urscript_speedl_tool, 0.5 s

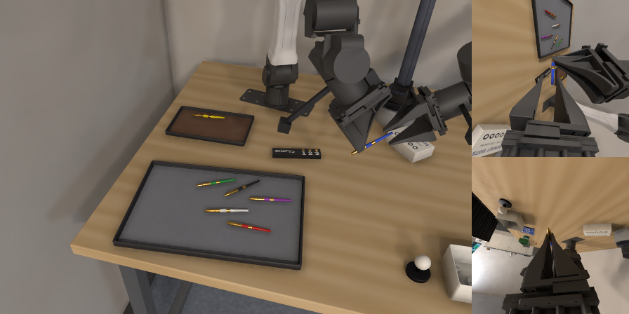R 225 469 588, 60 78 -19, -9 30 95, 5. L 288 451 599, -86 51 4, -47 -82 32, 26. Camera 1398, 0 64 77, 100 0 0

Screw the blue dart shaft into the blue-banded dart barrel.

speedl(in_tool([0.111, -0.013, -0.031, -0.03, 0.15, 0.09]), a=5) # right
rq_move(253) # right
speedl(in_tool([0.000, 0.000, 0.000, 0.00, 0.00, 0.00]), a=5) # left
rq_move(165) # left
